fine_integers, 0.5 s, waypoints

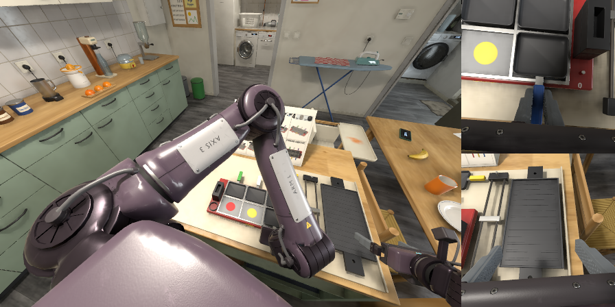R 492 -236 145, 58 27 -77, 42 -91 0, 110. L 352 26 55, 38 14 -91, 34 -94 0, 15. Base. Head 37 46. Camera 119 46 664, 55 42 -72, 60 -80 0
49246,-23636,14455,-27552,-6074,-10019,11000,35196,2595,5530,-29546,-5157,-6314,1489,0,0,0,6448,8040

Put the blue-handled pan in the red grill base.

49240,-23672,14443,-27561,-6079,-10015,11000,35010,2575,4998,-29453,-5062,-6747,0,-1,-24,-1,6448,8040
